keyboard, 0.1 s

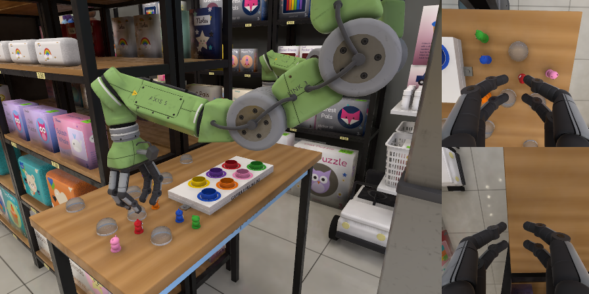R 193 322 1200, 0 100 0, -61 0 -79, 27, tips 18 -22 147, 18 21 147, -18 22 147, -18 -22 147. L -188 336 592, 11 99 -8, -61 1 -79, 24, tips 18 21 146, 18 -20 146, -18 -19 146, -18 19 146. Base. Camera 403, -1 33 94, 100 2 0

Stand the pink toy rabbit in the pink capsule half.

L> a12 f2 s15 i1 j1 z3
